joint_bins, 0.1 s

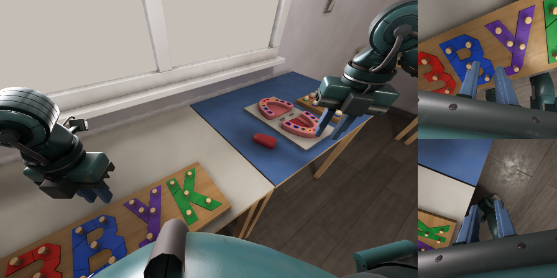R joints 86 78 -62 121 -78 111 77, 340 -346 237, 0 0 -100, -53 -85 0, 24. L joints 96 56 -89 134 -83 92 -114, 319 188 158, 0 0 -100, -20 -98 0, 24. Torso joints 294. Base. Camera 110 -15 487, 71 -14 -69, -19 -98 0

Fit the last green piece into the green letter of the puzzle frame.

128 128 128 128 128 128 128 55 128 129 129 128 129 129 127 55 128 128 128 128
